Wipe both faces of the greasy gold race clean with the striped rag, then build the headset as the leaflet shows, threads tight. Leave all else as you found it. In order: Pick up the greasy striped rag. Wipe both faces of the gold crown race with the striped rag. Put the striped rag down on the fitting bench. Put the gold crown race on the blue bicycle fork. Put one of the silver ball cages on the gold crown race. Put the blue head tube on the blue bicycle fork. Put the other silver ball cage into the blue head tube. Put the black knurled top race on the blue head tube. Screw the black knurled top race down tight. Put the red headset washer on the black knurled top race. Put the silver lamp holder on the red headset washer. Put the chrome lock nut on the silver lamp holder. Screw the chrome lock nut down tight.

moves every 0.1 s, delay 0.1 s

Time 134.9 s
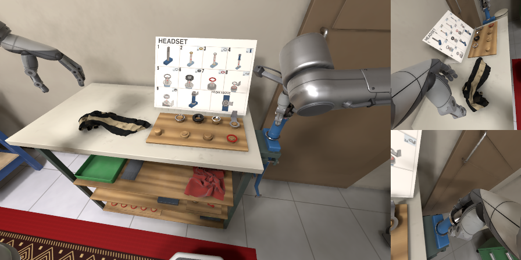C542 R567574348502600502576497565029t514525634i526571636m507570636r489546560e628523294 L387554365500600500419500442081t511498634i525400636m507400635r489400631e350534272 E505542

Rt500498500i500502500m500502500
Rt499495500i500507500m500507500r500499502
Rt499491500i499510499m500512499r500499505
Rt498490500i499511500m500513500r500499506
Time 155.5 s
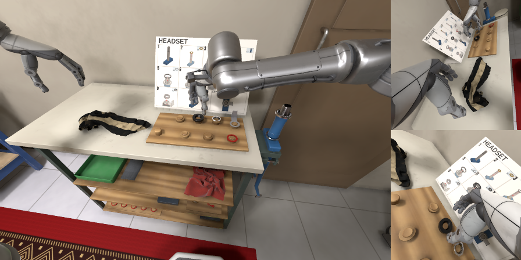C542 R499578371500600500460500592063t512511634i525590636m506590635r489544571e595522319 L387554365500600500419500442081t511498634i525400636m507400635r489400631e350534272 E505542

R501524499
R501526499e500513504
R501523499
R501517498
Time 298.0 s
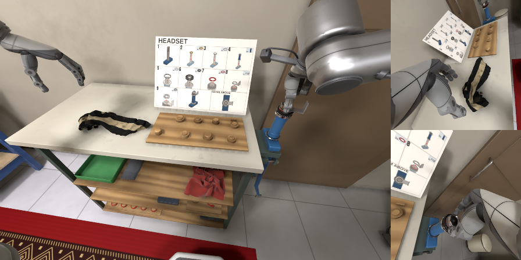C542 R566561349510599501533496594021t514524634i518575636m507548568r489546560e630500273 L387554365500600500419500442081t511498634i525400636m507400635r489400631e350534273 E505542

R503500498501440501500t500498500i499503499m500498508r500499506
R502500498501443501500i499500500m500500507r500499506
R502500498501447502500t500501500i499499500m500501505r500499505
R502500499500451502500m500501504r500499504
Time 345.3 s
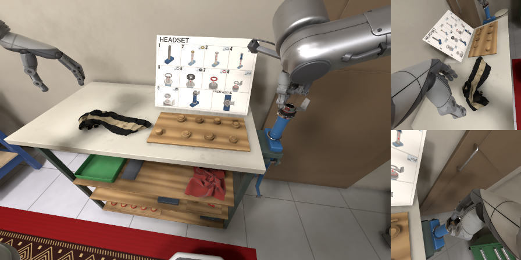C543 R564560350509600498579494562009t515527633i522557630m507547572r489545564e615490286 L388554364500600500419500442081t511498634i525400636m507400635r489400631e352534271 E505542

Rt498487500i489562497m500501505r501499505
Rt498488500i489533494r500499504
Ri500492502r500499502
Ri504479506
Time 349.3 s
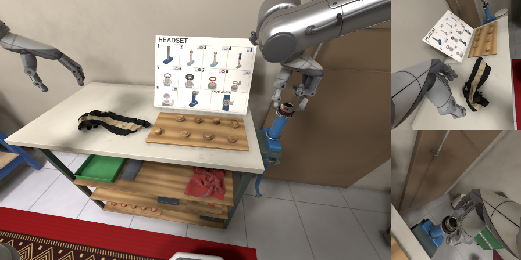C542 R566559349507599493598494521050t511506634i519597636m507547580r489543571e601483290 L387554365500600500419500442081t511498634i525400636m507400635r489400631e350534272 E505542

R501500498500500500500
hold
Ri493495499
hold
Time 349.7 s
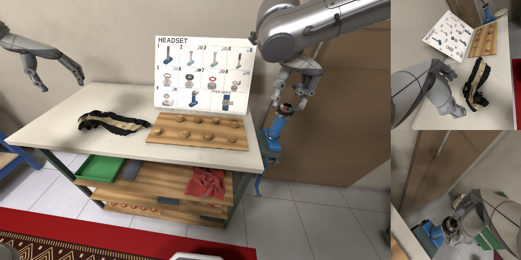C542 R566558350508599493597494522049t511506634i517596635m507547580r489543571e600482290 L387554365500600500419500442081t511498634i525400636m507400635r489400631e350534272 E505542

hold
hold
R501501491499494500500
R502501488499487501500
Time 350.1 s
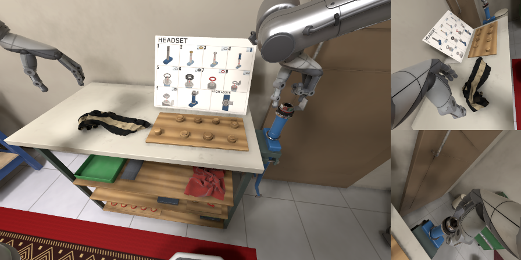C542 R566558350508599493597494523049t511506634i516596635m507547580r489543571e600482290 L387554365500600500419500442081t511498634i525400636m507400635r489400631e350534272 E505542

R502500489499484501500i495495500
R502497492500484500500
R501489494500487500500
R502480495500490500500
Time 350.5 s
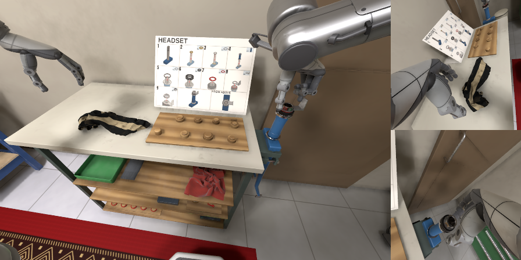C542 R566557348509600495588495547049t511506634i514594635m507547580r489543571e607484284 L387554365500600500419500442081t511498634i525400636m507400635r489400631e350534272 E505542

R503468492500489501500i498497500
R505460486500486501500
R508459473501483503500i501502500
R510465461501481504500i502503500
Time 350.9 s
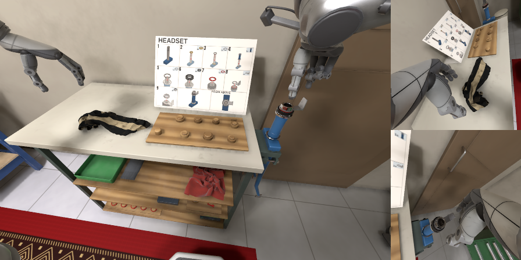C542 R567544344508600496579496561047t511506634i513592635m507547580r489543571e612482278 L387554365500600500419500442081t511498634i525400636m507400635r489400631e350534273 E505542

R511471457501482505500i503503500
R511476460501484505500i502502500
R508482469501487504500
R506488478500491503500
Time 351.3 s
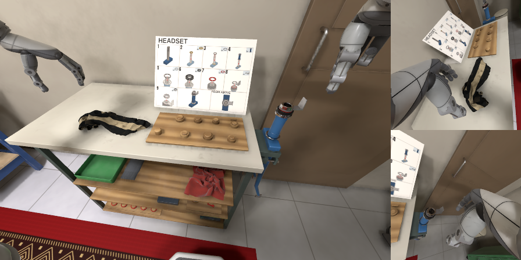C542 R571531327501600500561499579049t511506634i516595635m507547580r489543571e629489255 L387554365500600500419500442081t511498634i525400636m507400635r489400631e350534273 E505542

R503494489
R501499496499498501500
hold
R501501499500500500500
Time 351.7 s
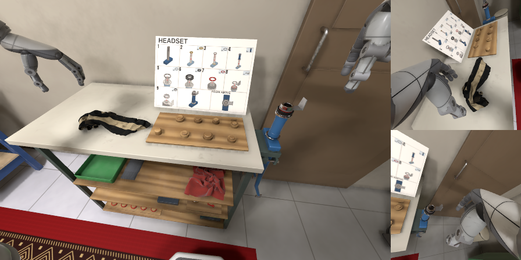C542 R572529325500600500557500582049t511506634i516595635m507547580r489543571e631490252 L387554365500600500419500442081t511498634i525400636m507400635r489400631e350534273 E505542

hold
hold
hold
hold
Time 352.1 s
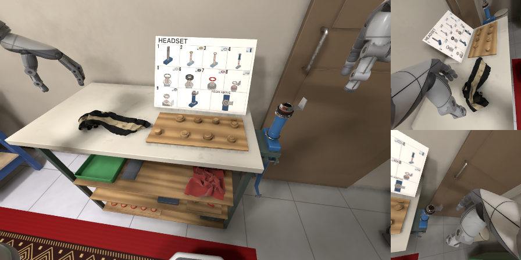C542 R572529325500600500558500582049t511506634i516595635m507547580r489543571e631490252 L387554365500600500419500442081t511498634i525400636m507400635r489400631e350534273 E505542

hold
hold
hold
hold
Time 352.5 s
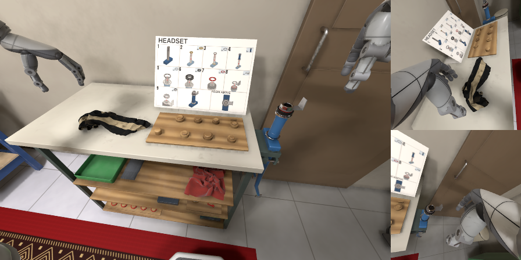C542 R572529325500600500558500582049t511506634i516595635m507547580r489543571e631490252 L387554365500600500419500442081t511498634i525400636m507400635r489400631e350534273 E505542

done
